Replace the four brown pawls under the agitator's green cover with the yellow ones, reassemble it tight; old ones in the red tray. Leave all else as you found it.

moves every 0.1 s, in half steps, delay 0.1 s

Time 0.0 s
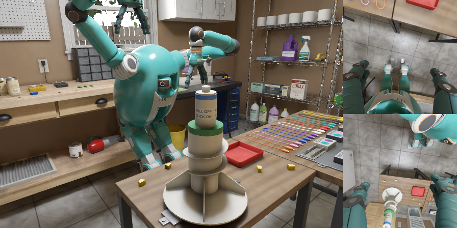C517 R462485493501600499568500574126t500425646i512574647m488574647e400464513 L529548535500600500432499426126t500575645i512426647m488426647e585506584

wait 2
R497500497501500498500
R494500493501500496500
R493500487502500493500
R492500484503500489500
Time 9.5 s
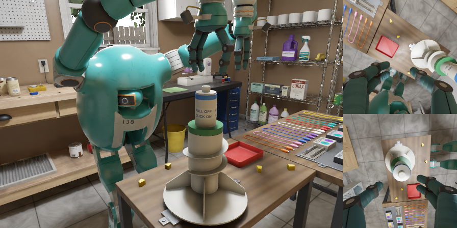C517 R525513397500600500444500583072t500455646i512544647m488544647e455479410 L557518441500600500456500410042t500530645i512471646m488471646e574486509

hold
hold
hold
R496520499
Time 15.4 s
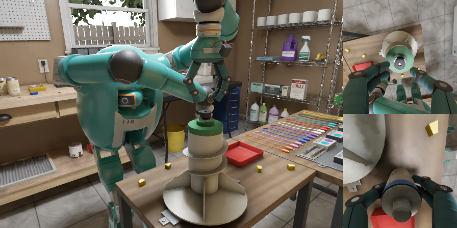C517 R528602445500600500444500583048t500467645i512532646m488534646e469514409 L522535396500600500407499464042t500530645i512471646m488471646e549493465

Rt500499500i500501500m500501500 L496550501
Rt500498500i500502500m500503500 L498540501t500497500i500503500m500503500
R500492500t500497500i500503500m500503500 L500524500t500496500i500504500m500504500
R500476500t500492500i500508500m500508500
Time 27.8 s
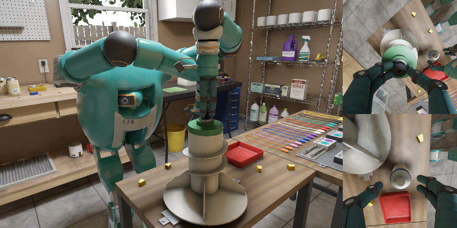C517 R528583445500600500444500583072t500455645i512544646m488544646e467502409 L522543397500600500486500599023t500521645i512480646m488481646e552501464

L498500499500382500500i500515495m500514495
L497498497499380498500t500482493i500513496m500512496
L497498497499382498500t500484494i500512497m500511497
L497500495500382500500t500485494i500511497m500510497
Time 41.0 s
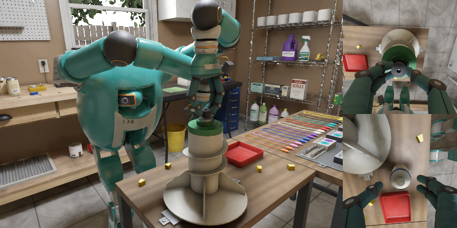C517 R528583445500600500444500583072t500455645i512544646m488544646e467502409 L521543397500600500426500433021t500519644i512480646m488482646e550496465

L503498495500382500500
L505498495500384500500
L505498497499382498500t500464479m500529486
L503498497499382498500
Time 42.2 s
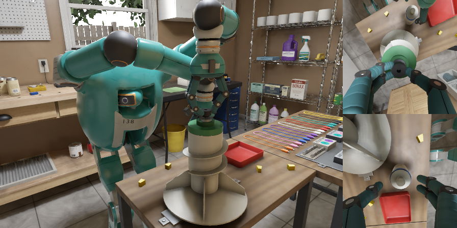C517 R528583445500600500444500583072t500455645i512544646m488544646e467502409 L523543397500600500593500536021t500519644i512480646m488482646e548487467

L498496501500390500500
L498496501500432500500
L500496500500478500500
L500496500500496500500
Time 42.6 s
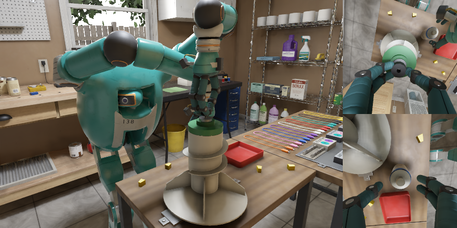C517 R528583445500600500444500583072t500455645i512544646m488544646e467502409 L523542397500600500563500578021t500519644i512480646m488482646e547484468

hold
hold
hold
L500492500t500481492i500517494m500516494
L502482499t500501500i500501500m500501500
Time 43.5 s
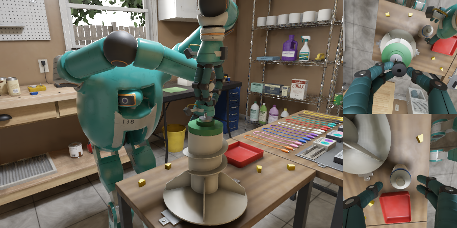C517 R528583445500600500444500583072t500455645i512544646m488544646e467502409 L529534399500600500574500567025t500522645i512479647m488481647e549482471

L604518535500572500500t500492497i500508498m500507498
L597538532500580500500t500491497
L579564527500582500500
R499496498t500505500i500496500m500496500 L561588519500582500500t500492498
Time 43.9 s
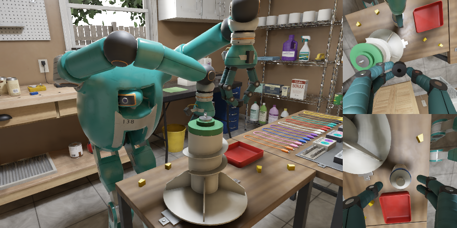C517 R528583445500600500444500583072t500455645i512544646m488544646e467502409 L549540405500600500597500524024t500521645i512480647m488482646e559487478

R498472486i500495500m500495500 L542602512500578500500t500493498i500506498m500505498
R497444472t500505500i500495500m500495500 L529608509500574500500
R495420458t500501500i500499500m500499500 L520610507500570500500t500494498m500504499e521552503
R495404450t500509500i500493500m500493500 L516612506500568500500i500505498e515548500
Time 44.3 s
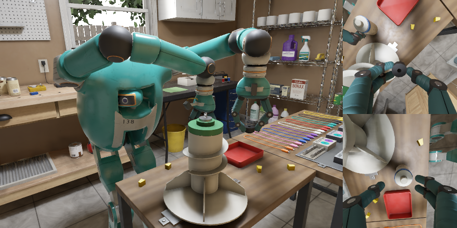C517 R528572439500600500444500583063t500459645i512540646m488539646e462496407 L558566408500600500592500460024t500521645i512480647m488482646e569502482

R494398446t500502500i500497500m500497500 L516612504500568500500
R494398446t500510499i500492499m500492499 L516612504500568500500t500493498m500505499
R495402439t500498500i500501500m500501500 L516612506498566501500
R493406432i500501500 L516608506498564501500t500492497i500507498m500506498
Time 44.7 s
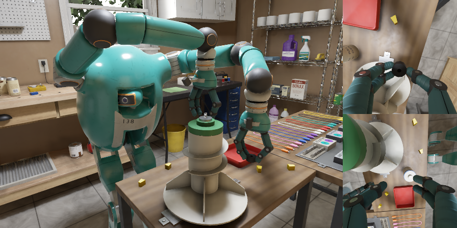C517 R526549427500600500444500583051t500466645i512534646m488534646e455487404 L561591409500600500560500420024t500521645i512479646m488482647e571514481

R489420420 L514592505500552500500
R489438410 L509572502500538500500
R489472402 L504554501500520500500
R490506406 L502540499500508500500t500491497m500507498
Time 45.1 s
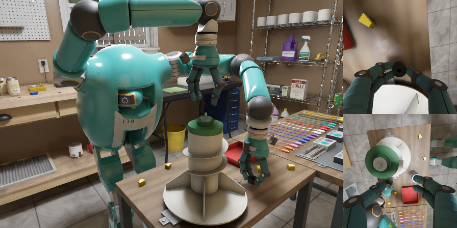C517 R524536408500600500444500583057t500462645i512536646m488537646e449485401 L563608410500600501535501406024t500521645i512479646m488482646e570524480

R492534430 L502522499i500508498
R496550460 L500506500498500499500t500490497
R497554482 L501502502
R498550494t500504500i500496500m500496500
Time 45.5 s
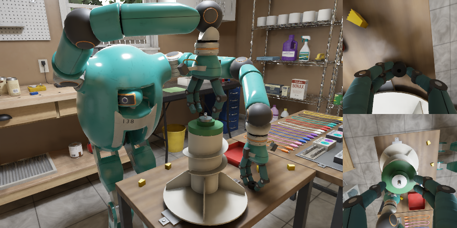C517 R522544397500600500444500583058t500462645i512536646m488537646e448489398 L563610410500600500533499406023t500521645i512479646m488482646e570526480

R500530500t500508500i500494500m500493500
Rt500510498i500492499m500492499
R502510499t500526493i500480496m500480496
Rt500538484i500469491m500469491
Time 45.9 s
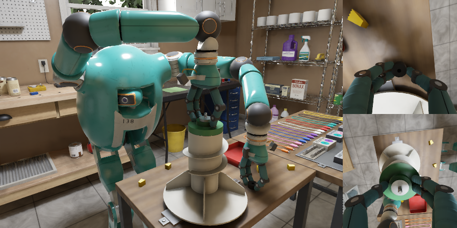C517 R522548397500600500444500583042t500470644i512529645m488531645e448492396 L563610410500600500533499406023t500521645i512480646m488482646e570525480

Rt500537483i500471490m500470490
Rt500537483i500471490m500468489 Lt500491498i500507499
Rt500536483
Rt500535484i500472491m500469490 Lt500492497m500506498
Ri500473491m500470490 Lt500493497i500506498
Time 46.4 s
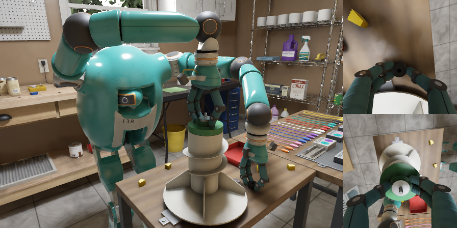C517 R522548397500600500444500583039t500472644i512527645m488529645e448492396 L563610410500600500533499406024t500521645i512480647m488482646e570525480

Lt500494498i500505499m500504499
R501504502t500534486i500474492m500471491 Lt500496499i500503499m500503499
R500482500t500533486 Lt500498500i500501500m500501500
R500456500i500475492 Lt500501500i500499500m500499500
R500438500t500532487m500471491 Lt500502500i500498500m500498500
R499436496t500531487m500472491 Lt500503500i500497500m500497500
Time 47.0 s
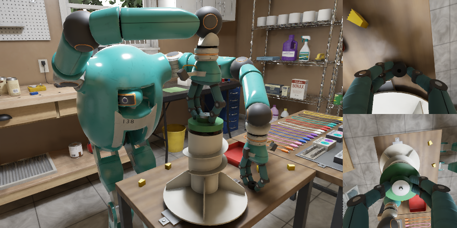C517 R522544397500600500444500583039t500472644i512527646m488530646e448490397 L563610410500600500533500406025t500522645i512479647m488481647e570525480

R485444473 L500490500t500504500i500496500m500496500
R466458447t500530488i500476492m500473491 L499472498500498500500t500501500i500501500m500499500
R450476428i500477493m500474492 L493448498500488500500t500495499i500505499m500503499
R444490420t500529489 L485428498500474500500t500497500i500503500m500501500
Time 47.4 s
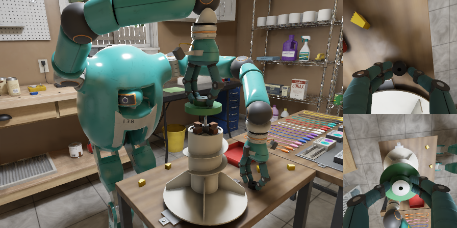C517 R517531389500600500444500583039t500472644i512527646m488530646e442486396 L563607410500600500535500406031t500526645i512476647m488478647e571522481

R443498416 L476408496500454500500t500494499i500505499m500505499e499442502
R445498415 L469394494502440499500t500488496i500510497m500510497
R445500417 L466388495502436501500t500500501i500499500m500499500
R446500421 L466388495501434502500t500503501i500497501
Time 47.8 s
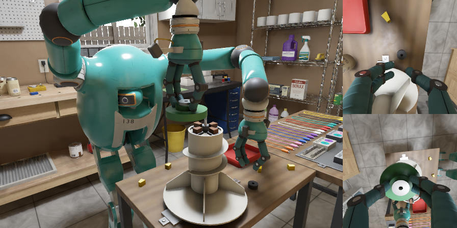C517 R506530373500600500444500583039t500472644i512527646m488530646e436487392 L559589409501600500562499421020t500519644i512482646m488483646e570512481

R459498438 L466388495500434500500m500494502
R470498456t500528489i500478493m500475492 L466386495500432500500
R484500477 L466390495502434499500
L465388493502432499500
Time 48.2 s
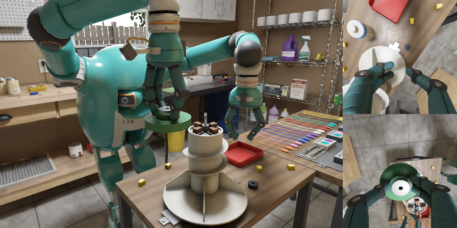C517 R496530358500600500444500583039t500472644i512527646m488530646e431489389 L550560408500600500594500467025t500521645i512479647m488479646e566497481

L461390492500430500500e464438491
L452396492500428500500e458438488
Re501492504 L437406489500426500500
L422424487500424500500
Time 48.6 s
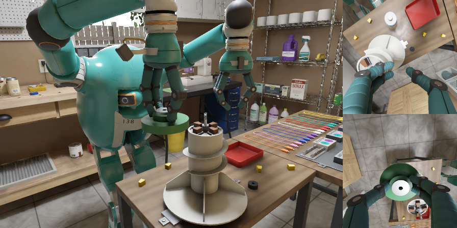C517 R496531358500600500444500583039t500472644i512527646m488530646e431489390 L540537406500600500598500521025t500522645i512479647m488479647e557484478

L407468485500426500500
L405516483502436499500
L431558487502458499500
L463578493500478500500
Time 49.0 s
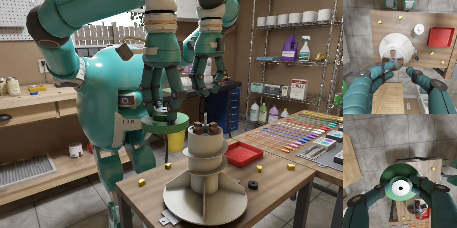C517 R496530358500600500444500583039t500472644i512527646m488530646e431488390 L520533403501600501576499565025t500522645i512479647m488479647e548480472

L487568499499490502500
L498544501
L502524499
L500512500
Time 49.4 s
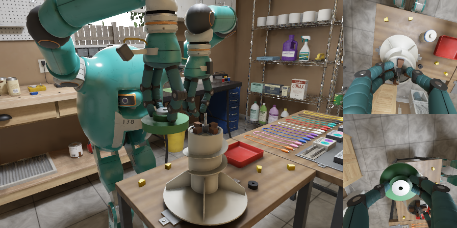C517 R496530358500600500444500583039t500472644i512527646m488530646e431488390 L518545402500600500571500571025t500522645i512479647m488479647e549484470

L500506500
hold
hold
hold
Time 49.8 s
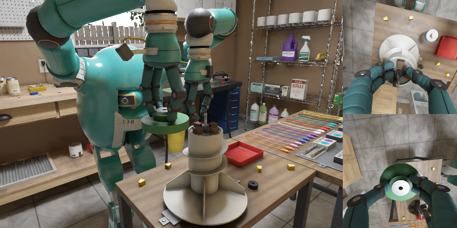C517 R496530358500600500444500583039t500472644i512527646m488530646e431488390 L518547402500600500571500570025t500522645i512479647m488479647e550484470

L499512502500502500500
L497524505
L499528504
L500524500t500497500i500505500m500504500
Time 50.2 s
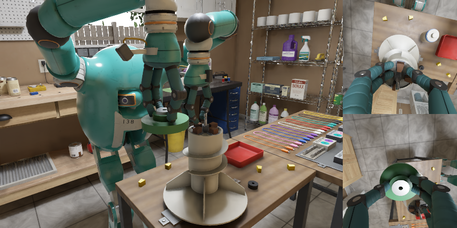C517 R496530358500600500444500583039t500472644i512527646m488530646e431488390 L517551403500600500572500570025t500522645i512479647m488479647e551486470

L500514500t500496500m500505500
Lt500496500i500506500m500505500
L500500500t500496500i500506500m500505500
Lt500496500i500506500m500505500
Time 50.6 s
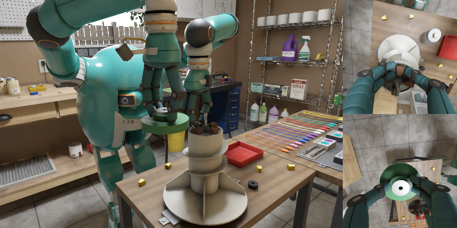C517 R496530358500600500444500583039t500472644i512527646m488530646e431488390 L517553403500600500572500570017t500518645i512484647m488484647e551487470

Lt500496500i500506500m500505500
Lt500501500i500501499m500505500
Lt500498499i500503498m500502499
Lt500494497i500506497m500504498
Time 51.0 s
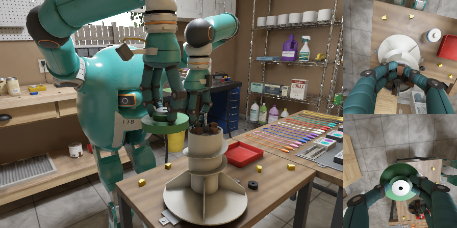C517 R496530358500600500444500583039t500472644i512527646m488530646e431488390 L517553403500600500572500570013t500517646i512487647m488488647e551487470

Lt500489496i500508497m500505497
L500498500t500488495i500509497m500506497
L500490500t500489496
L500478500
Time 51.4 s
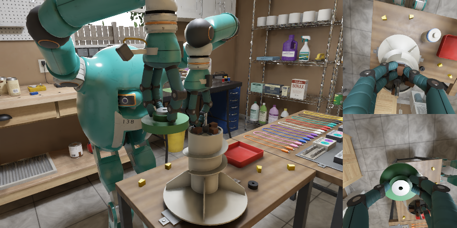C517 R496530358500600500444500583039t500472644i512527646m488530646e431488390 L517552403500600500572500570010t500515645i512488646m488489646e551486470

L500458500
L501440502500502500500
L510426514500504500500
L525428526500508500500
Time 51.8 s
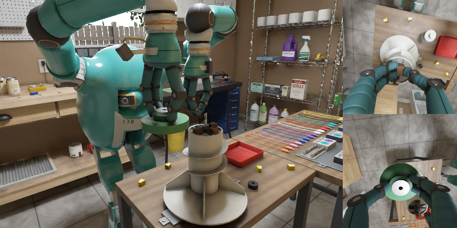C517 R496530358500600500444500583039t500472644i512527646m488530646e431488390 L518540404500600500573500569010t500515645i512488646m488489646e550482472

Rt500527490 L543476547500514500500
L558536563500518500500
L565568568502518499500e564520564
L562572564502518499500
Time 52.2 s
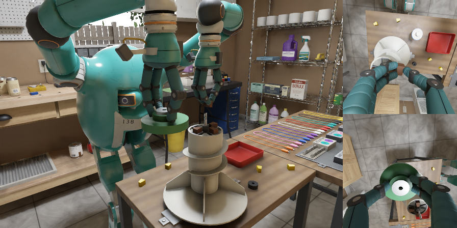C517 R496531358500600500444500583039t500472644i512527646m488530646e431488390 L530543416500600500580500559010t500515645i512488646m488489646e561482485

L558572563500520500500
L558574563500520500500
L560574563500518500500
L560572565500518500500
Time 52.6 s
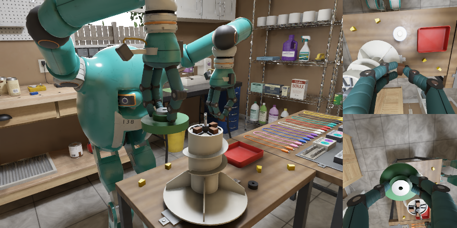C517 R496530358500600500444500583039t500472644i512527646m488529646e431488390 L543559430500600500588500547010t500515645i512488646m488489646e573490498

L558572565502518499500
L558572563502518499500e527528563
L558572563500518500500e523528564
L560572563500518500500e521532565
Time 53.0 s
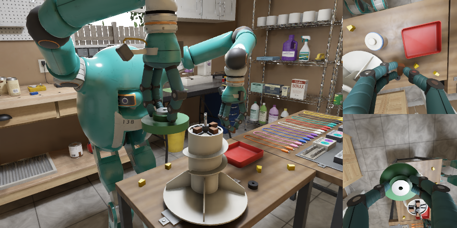C517 R496530358500600500444500583039t500472644i512527646m488529646e431488390 L556575444500600500594500534010t500515645i512488646m488489646e579497513

L560572563500518500500e514526560
L558572563500518500500
L552564557500518500500
L546554550500514500500
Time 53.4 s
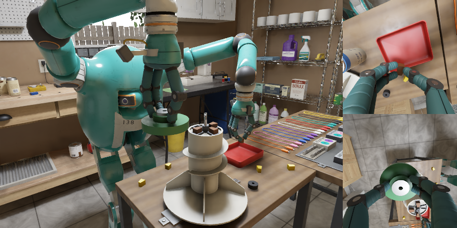C517 R496531358500600500444500583039t500472644i512527646m488529646e431489390 L568589456500600500598500522010t500515645i512488646m488489646e581502523

L534540537500510500500
L520526522500506500500
L511514510
L505506505501502498500
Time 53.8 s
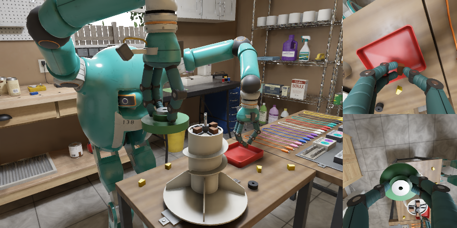C517 R496530358500600500444500583039t500472644i512527646m488529646e431489390 L574597463500600500599500515010t500515645i512488646m488489646e582505530

hold
L500500500500500500500
L500500500
hold
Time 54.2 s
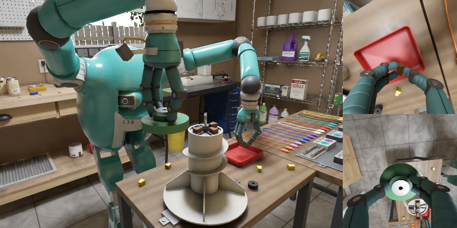C517 R496530358500600500444500583039t500472644i512527646m488529646e431489390 L575598464500600500599500515010t500515645i512488646m488489646e582505530

L500502500
L505516497
L511532493
L511536493
L505534497
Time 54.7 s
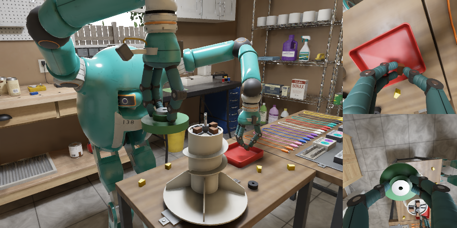C517 R496530358500600500444500583039t500472644i512527646m488529646e431489390 L576601463500600500599500515010t500515645i512488646m488489646e583507528

L502530499
L500526500
L500516500
hold
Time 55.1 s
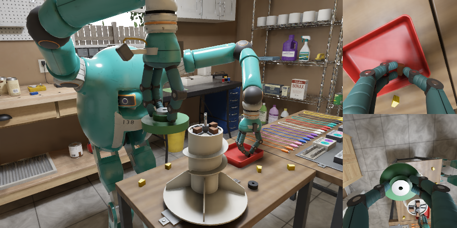C517 R496530358500600500444500583039t500472644i512527646m488529646e431489390 L576608462500600500599500515010t500515645i512488647m488488646e583510525

hold
Lt500495498i500505498m500503499
Lt500501500i500501500m500501500
Lt500502500i500499500m500499500
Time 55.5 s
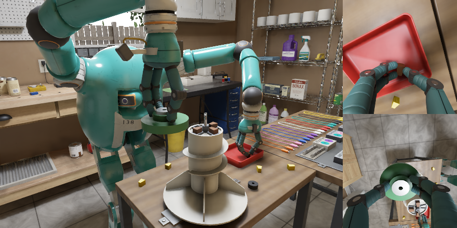C517 R496530358500600500444500583039t500472644i512527646m488529646e431489390 L576608462500600500599500515010t500515645i512487647m488488646e583510525

Lt500503500i500498500m500497500
Lt500503500i500496500m500496500
Lt500505500i500493500m500493500
hold
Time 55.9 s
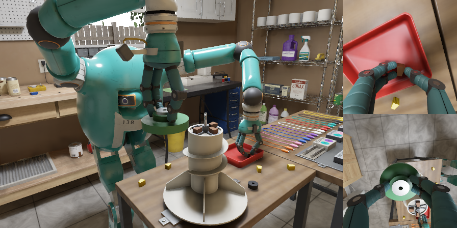C517 R496531358500600500444500583039t500472644i512527646m488529646e431489390 L577609462500600500599500515017t500518645i512484647m488485646e583510525

Lt500503501
Lm500497501
hold
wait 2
L500492500
